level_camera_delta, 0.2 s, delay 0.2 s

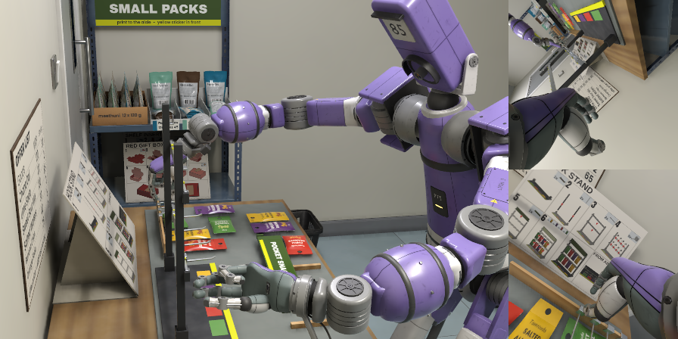R -246 638 1696, -8 100 0, -97 -7 -21, 11, tips 16 28 124, 16 66 126, 7 43 74, -10 40 66. L -65 505 901, -93 -11 -34, 36 -11 -93, 40, tips 15 -19 125, 24 -74 125, 7 -74 125, -10 -40 66. Base. Camera 757, 1 31 95, 100 -2 0

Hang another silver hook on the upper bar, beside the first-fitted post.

R492533512499502497501t500500500i500500500m500500500r500500500 L500501500500500500501t499500500i500500500m500500500r500500500 B500500500
